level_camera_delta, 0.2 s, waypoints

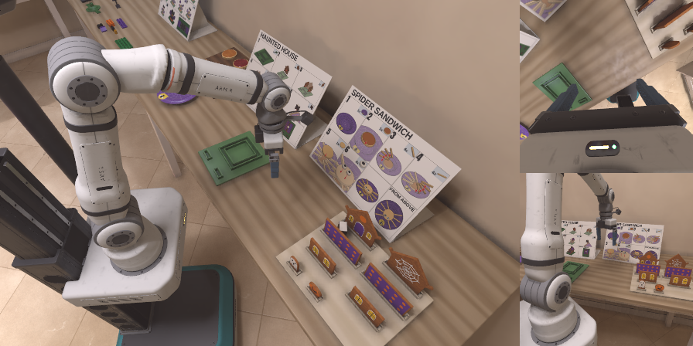R 3 678 593, 0 100 0, 5 0 -100, 110. Base. Camera 912, -4 78 62, 100 5 0

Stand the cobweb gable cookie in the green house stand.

R500521500
